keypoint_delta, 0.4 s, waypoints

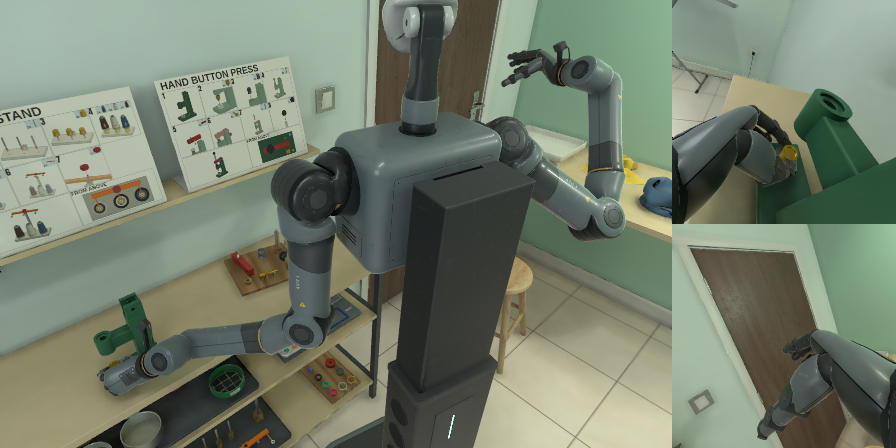R 474 309 1237, -77 42 49, 40 -29 87, 96, tips 17 -13 122, 29 106 123, 6 107 125, -18 107 121. L -563 905 734, -51 56 65, 70 -18 69, 8, tips 17 -30 124, 25 -64 125, 6 -45 64, -14 -43 57. Base. Camera 946, -1 54 84, 100 1 0

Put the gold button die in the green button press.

R500500500 L500503500503497503497499497t500501500i500497500m500500500r500500500 B500500500
